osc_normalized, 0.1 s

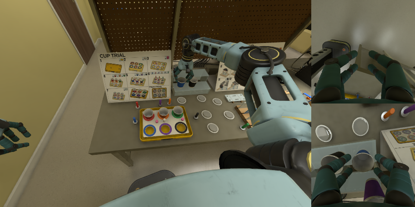R 597 -357 118, 0 0 -100, 34 94 0, 52, tips 19 -34 131, 19 34 131, -19 34 131, -19 -34 131. L 409 420 161, 0 0 -100, 98 17 0, 24, tips 19 20 131, 19 -20 131, -19 -20 131, -19 20 131. Base. Head -18 52. Camera 125 -23 566, 58 -19 -79, -31 -95 0

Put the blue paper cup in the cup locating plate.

[0.001, 0.000, -0.022, 0.000, 0.000, 0.000, 0.06, 0.000, 0.000, 0.000, 0.000, 0.000, 0.000, 0.000, 0.000, 0.000, 0.000, 0.000, 0.000, 0.000, 0.000, 0.000, 0.000, 0.000, 0.000, 0.58, 0.000, 0.000, 0.000, 0.000, 0.000, 0.000, 0.000, 0.000, 0.000, 0.000, 0.000, 0.000, 0.000, 0.000, 0.000, 0.000, 0.000]
